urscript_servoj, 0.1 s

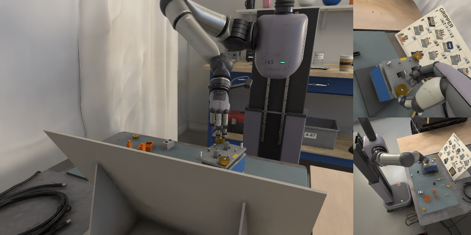R joints 124 43 34 129 41 42 -85, 442 -91 888, 0 -1 -100, 96 27 -1, 28, tips 12 19 104, 20 60 105, 5 59 106, -8 34 55. Torso joints 776. Base. Camera 1099 101 1146, -85 -43 -31, -45 89 0
servoj([2.1625, 0.7440, 0.5875, 2.2585, 0.7095, 0.7319, -1.4922])
rq_move(167)
set_thumb([0.012, 0.019, 0.104])
set_index([0.020, 0.060, 0.105])
set_middle([0.005, 0.059, 0.106])
set_ring([-0.008, 0.034, 0.055])
set_torso([0.776])
set_base([0.000, 0.000, 0.0000])

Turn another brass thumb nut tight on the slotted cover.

servoj([2.3095, 0.6219, 0.3340, 2.1221, 0.7441, 0.1100, -1.9297])
set_index([0.021, 0.059, 0.105])
set_base([0.000, 0.000, 0.0002])
